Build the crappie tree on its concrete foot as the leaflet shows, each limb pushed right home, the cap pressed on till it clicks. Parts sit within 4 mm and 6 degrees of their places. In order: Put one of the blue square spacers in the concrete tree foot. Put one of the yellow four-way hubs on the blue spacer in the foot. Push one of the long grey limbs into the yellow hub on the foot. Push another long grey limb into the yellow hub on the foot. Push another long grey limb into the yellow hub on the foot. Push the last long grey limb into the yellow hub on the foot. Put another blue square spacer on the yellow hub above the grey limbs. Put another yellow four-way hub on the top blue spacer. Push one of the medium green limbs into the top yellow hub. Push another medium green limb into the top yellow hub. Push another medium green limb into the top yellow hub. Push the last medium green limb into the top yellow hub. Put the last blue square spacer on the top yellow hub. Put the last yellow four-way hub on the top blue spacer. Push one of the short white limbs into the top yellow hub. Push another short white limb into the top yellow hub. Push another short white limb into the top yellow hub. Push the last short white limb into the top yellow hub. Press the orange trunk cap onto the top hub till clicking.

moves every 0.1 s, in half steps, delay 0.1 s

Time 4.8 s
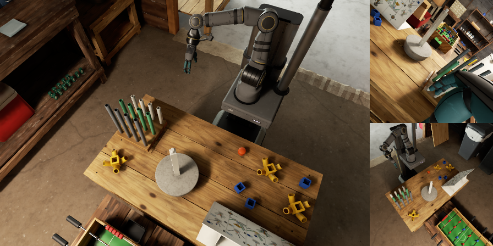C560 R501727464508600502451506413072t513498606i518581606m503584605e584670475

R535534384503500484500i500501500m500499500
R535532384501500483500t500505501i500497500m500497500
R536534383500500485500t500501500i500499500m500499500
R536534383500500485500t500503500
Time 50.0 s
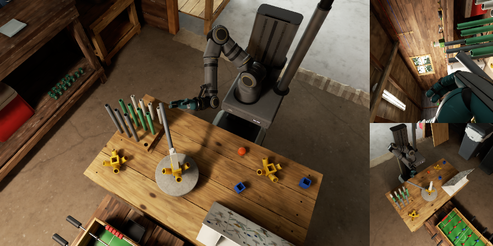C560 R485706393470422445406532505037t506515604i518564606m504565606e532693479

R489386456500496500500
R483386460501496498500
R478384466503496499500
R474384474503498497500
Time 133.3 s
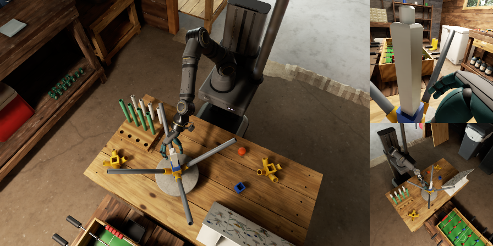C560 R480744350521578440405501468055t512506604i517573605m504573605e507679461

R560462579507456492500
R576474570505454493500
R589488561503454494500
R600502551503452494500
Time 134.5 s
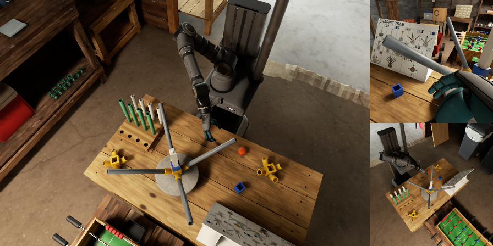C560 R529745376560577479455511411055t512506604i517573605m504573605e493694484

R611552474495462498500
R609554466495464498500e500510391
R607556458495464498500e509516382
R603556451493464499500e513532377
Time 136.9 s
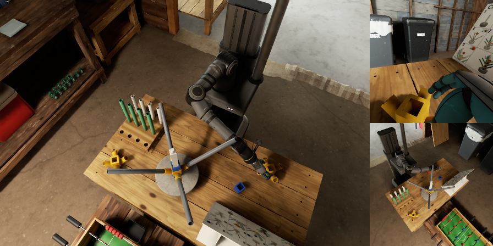C560 R593785347562577518528500404055t512506604i517573605m504573605e505732420

R508510502
hold
hold
hold
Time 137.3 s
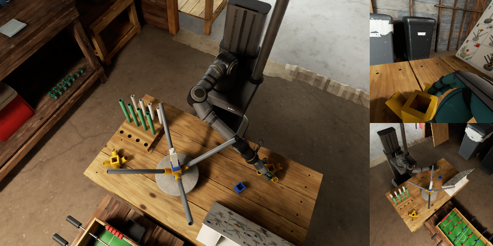C560 R596789347562577518528500404055t512506604i517573605m504573605e507732419

Rt502512500i500491500m500492500
hold
Ri500491500m500493500
Rt501507500i500493500m500493500
Rt502510499i501491499m499493500
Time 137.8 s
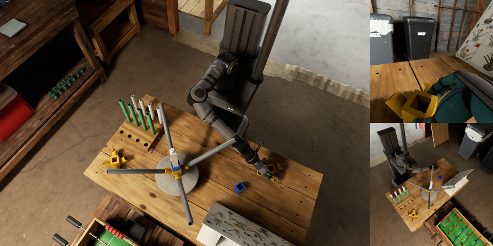C560 R596788347562577518528500404041t513513605i518566606m504567605e507732419

Rt502511499i501492499m499493500
Rt501512499i500494499m499492499
Rm500491499
hold
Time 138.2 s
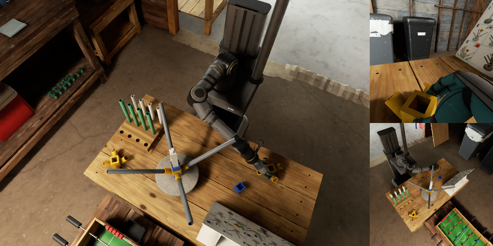C560 R596788347562577518528500404039t514512605i518564606m503564606e507732419

Ri500495500
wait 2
R498482501
R498466501
R498454501e496470505
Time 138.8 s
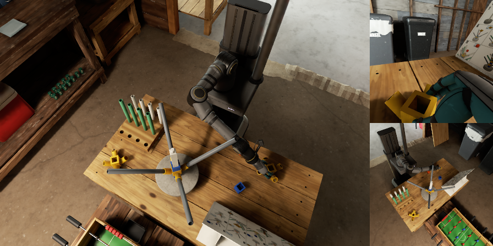C560 R596788347562577518528500404039t514512605i518564606m503564607e507732419

R498456501e500474500
R500470500e500486500
R500484500e500496500
hold
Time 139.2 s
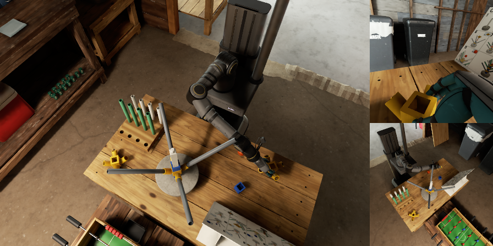C560 R596781347562577518528500404039t514512605i518564606m503564607e506727420

hold
R498496501
hold
hold
R497470504501506502500
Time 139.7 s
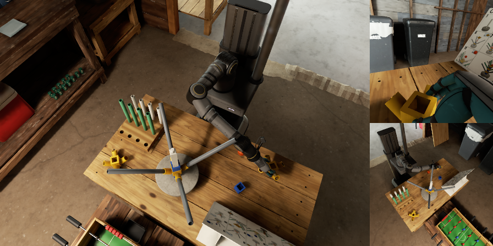C560 R596780347562577518528500404039t514512605i518564606m503564607e506727420

R498440508500514504500
R493406513499522507500e512374523
R488386516500526509500e521356539
R478374514500530509500
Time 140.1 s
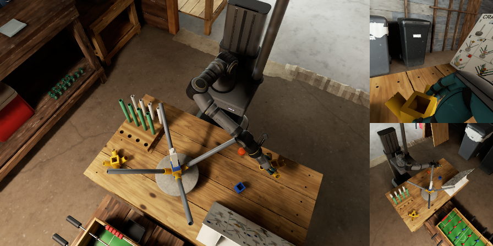C560 R596772348561578513521501402039t514512605i518564606m503564607e507716422

R471372513502530508500
R459374513501532506500
R451376510501532506500
R441382509502534504500
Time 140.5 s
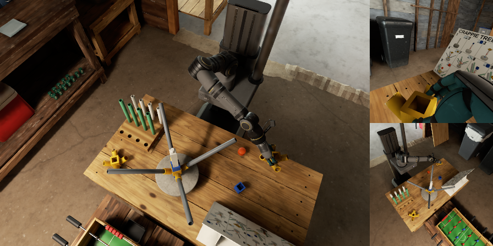C560 R591750350558581502502502400039t514512605i518564606m503564607e510693432

R432386505502534504500
R420392504501534502500
R412396502500532500500
R405402501501534497500e491476559
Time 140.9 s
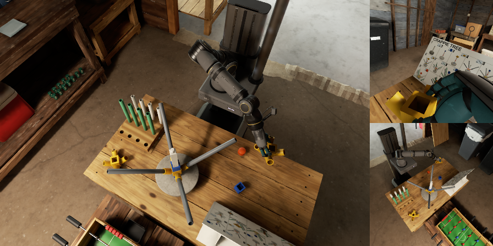C560 R579729351555583491480502402039t514512605i518564606m503564607e510683445

R400410499501534497500e493480554
R394416498501534497500e495484550
R389424496499534498500e493490542
R384430494498536496500e493494538
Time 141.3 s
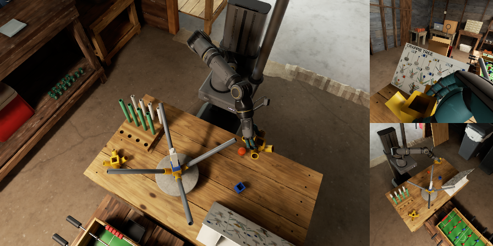C560 R562713351553582479460503408039t514512605i518564606m503564607e509679455

R378438493498536496500e495496532
R376448494496536497500
R375454492496538497500
R374462490495538498500
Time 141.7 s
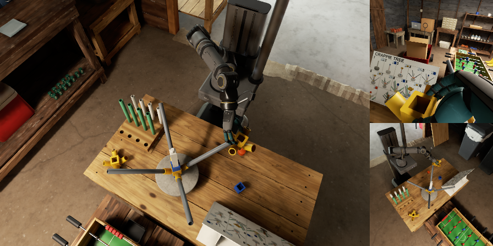C560 R544703350550581468443503418039t514512605i518564606m503564607e508678462

R373468491495538498500
R372476489495538498500
R372484489495540498500
R371492488495540498500e508494498
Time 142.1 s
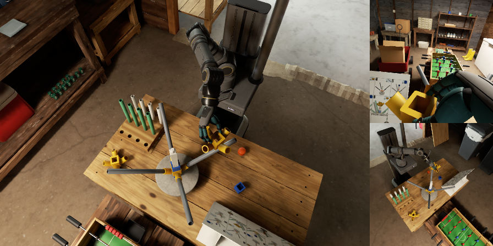C560 R521696348542579455426501433039t514512605i518564606m503564607e508678464

R373498487493540499500e509496491
R375504488492540502500
R385508489492538502500
R404510490494532501500
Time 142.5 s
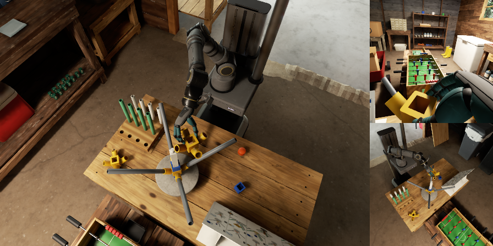C560 R495695345528577442410500456039t514512605i518564606m503564607e509678463

R427510491496526500500
R458508493496516502500
hold
R496500500
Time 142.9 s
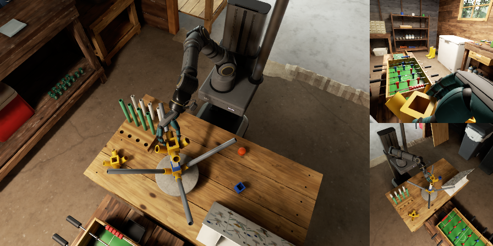C560 R480697344517575436404498472039t514512605i518564606m503564607e508679460

hold
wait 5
R504502503
R504506503
R504512503
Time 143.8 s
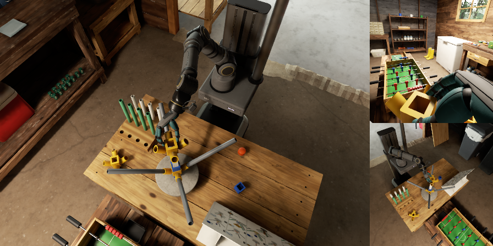C560 R480697344516575436404497473039t514512605i518564606m503564607e509679460

R501520502
R499526503
R498528501
R498528501
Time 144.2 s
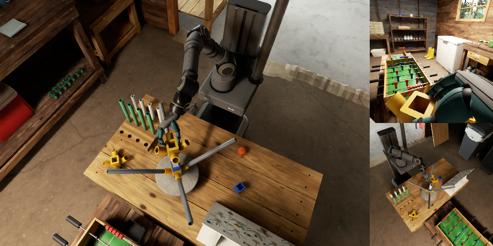C560 R480701344516575436404497473039t514512605i518564606m503564607e509678461

R500530500
R500538500
R500550500
R498570501
